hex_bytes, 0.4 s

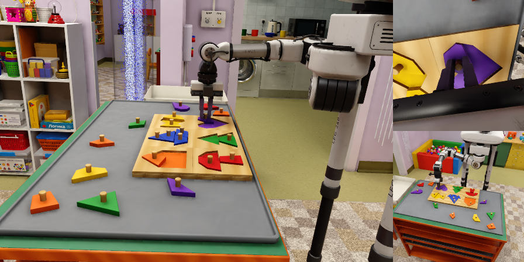R 47 343 1131, 0 100 0, 100 0 9, 16. Base. Camera 388, 1 34 94, 100 -4 0

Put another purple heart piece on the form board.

8148017B47FD7FD7ACBF1800800800
